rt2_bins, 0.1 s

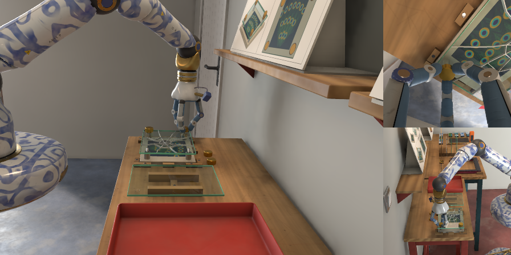R 547 235 55, 0 0 -100, -99 -13 0, 19, tips 0 -18 146, 15 8 146, -15 9 145. Base. Camera 462 -717 342, 11 95 -29, 99 -10 6

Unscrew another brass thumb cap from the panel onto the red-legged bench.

0 128 128 128 128 128 169 248 128 128 128 128 128 128 128 128 128 128 128 128
